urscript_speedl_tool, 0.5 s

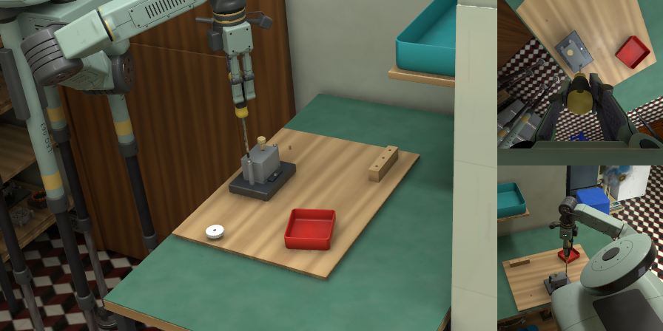R -105 742 1518, 0 100 0, 39 0 -92, 31. Base. Camera 1008, -6 52 85, 99 11 0

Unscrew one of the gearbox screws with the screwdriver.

speedl(in_tool([0.002, 0.002, 0.000, 0.00, 0.00, 2.24]), a=5)
rq_move(255)
set_base([0.000, 0.000, 0.000])
